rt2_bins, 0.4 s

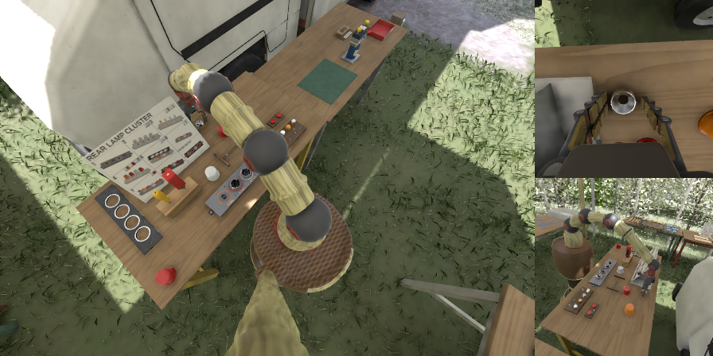R 817 35 26, 0 -1 -100, 23 -97 1, 68. Base. Camera 29 157 895, 31 -24 -92, -60 -80 1

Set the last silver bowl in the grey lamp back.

0 128 128 128 128 128 128 168 128 128 128
